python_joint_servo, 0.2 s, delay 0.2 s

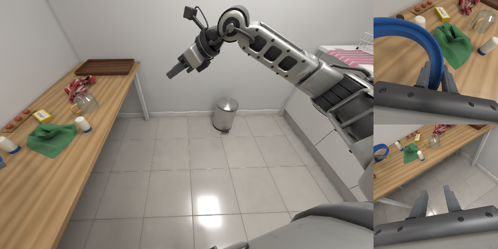R joints 71 46 -55 102 -98 64 -1, 543 -108 367, 47 59 -66, 78 -62 0, 35. L joints 28 75 -54 76 -133 11 39, 525 555 119, 80 12 -59, 15 -99 0, 23. Torso joints 482. Base. Camera 116 -23 575, 66 -20 -73, -29 -96 0
right.servo_j([1.234, 0.797, -0.955, 1.782, -1.718, 1.121, -0.022])
right.gripper.move(0.035)
left.servo_j([0.491, 1.302, -0.948, 1.335, -2.320, 0.193, 0.674])
left.gripper.move(0.023)
torso.move(0.482)
base.move(0.000, 0.000, 0.000)

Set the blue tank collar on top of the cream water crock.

right.servo_j([1.240, 0.764, -0.966, 1.732, -1.744, 1.109, -0.018])
left.servo_j([0.663, 1.504, -0.998, 1.603, -1.986, 0.324, 0.413])
left.gripper.move(0.000)
